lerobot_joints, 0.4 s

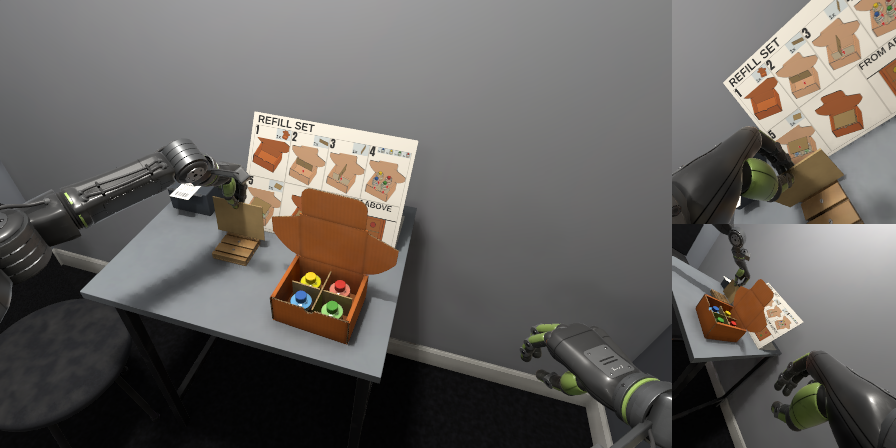R joints -3 136 -34 104 44 38 60, 444 -435 994, 38 13 -92, 75 54 38, 13, tips 15 33 125, 24 61 125, 6 61 126, -10 40 66, -21 39 60. L joints 93 27 -88 58 66 -58 38, 720 193 933, 11 0 -99, -99 -1 -11, 0, tips 15 -40 124, 23 -53 125, 6 -53 125, -10 -41 58, -21 -40 53. Torso joints 324. Base. Camera 76 -218 1506, 73 19 -65, 28 -96 3
{"right_j1.pos": -2.8, "right_j2.pos": 135.8, "right_j3.pos": -34.4, "right_j4.pos": 104.4, "right_j5.pos": 43.6, "right_j6.pos": 38.2, "right_j7.pos": 60.3, "right_grip.pos": 14, "right_thumb_x.pos": 15.0, "right_thumb_y.pos": 32.8, "right_thumb_z.pos": 124.6, "right_index_x.pos": 23.9, "right_index_y.pos": 60.9, "right_index_z.pos": 125.4, "right_middle_x.pos": 6.4, "right_middle_y.pos": 61.2, "right_middle_z.pos": 125.6, "right_ring_x.pos": -9.8, "right_ring_y.pos": 39.9, "right_ring_z.pos": 65.9, "right_little_x.pos": -21.1, "right_little_y.pos": 38.8, "right_little_z.pos": 59.7, "left_j1.pos": 92.8, "left_j2.pos": 26.5, "left_j3.pos": -88.2, "left_j4.pos": 57.6, "left_j5.pos": 65.5, "left_j6.pos": -57.7, "left_j7.pos": 38.0, "left_grip.pos": 0, "left_thumb_x.pos": 14.9, "left_thumb_y.pos": -40.0, "left_thumb_z.pos": 123.9, "left_index_x.pos": 23.0, "left_index_y.pos": -53.0, "left_index_z.pos": 125.2, "left_middle_x.pos": 6.4, "left_middle_y.pos": -53.3, "left_middle_z.pos": 124.8, "left_ring_x.pos": -9.6, "left_ring_y.pos": -40.9, "left_ring_z.pos": 57.7, "left_little_x.pos": -21.3, "left_little_y.pos": -40.2, "left_little_z.pos": 52.6, "t1.pos": 323.7, "forward.pos": 0.0, "left.pos": 0.0, "turn_left.pos": 0.0}

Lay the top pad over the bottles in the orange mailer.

{"right_j1.pos": -3.0, "right_j2.pos": 135.5, "right_j3.pos": -34.3, "right_j4.pos": 104.4, "right_j5.pos": 43.6, "right_j6.pos": 38.0, "right_j7.pos": 60.0, "right_grip.pos": 14, "right_thumb_x.pos": 15.0, "right_thumb_y.pos": 32.7, "right_thumb_z.pos": 124.7, "right_index_x.pos": 23.9, "right_index_y.pos": 60.9, "right_index_z.pos": 125.4, "right_middle_x.pos": 6.3, "right_middle_y.pos": 61.6, "right_middle_z.pos": 125.2, "right_ring_x.pos": -9.9, "right_ring_y.pos": 39.9, "right_ring_z.pos": 65.7, "right_little_x.pos": -21.3, "right_little_y.pos": 39.2, "right_little_z.pos": 59.4, "left_j1.pos": 94.7, "left_j2.pos": 41.9, "left_j3.pos": -90.9, "left_j4.pos": 94.5, "left_j5.pos": 44.4, "left_j6.pos": -60.2, "left_j7.pos": 65.6, "left_grip.pos": 0, "left_thumb_x.pos": 17.0, "left_thumb_y.pos": -55.8, "left_thumb_z.pos": 117.8, "left_index_x.pos": 21.5, "left_index_y.pos": -45.5, "left_index_z.pos": 122.2, "left_middle_x.pos": 5.3, "left_middle_y.pos": -46.9, "left_middle_z.pos": 121.4, "left_ring_x.pos": -10.2, "left_ring_y.pos": -43.4, "left_ring_z.pos": 55.5, "left_little_x.pos": -21.3, "left_little_y.pos": -41.1, "left_little_z.pos": 50.9, "t1.pos": 325.7, "forward.pos": 0.0, "left.pos": -0.1, "turn_left.pos": 0.0}
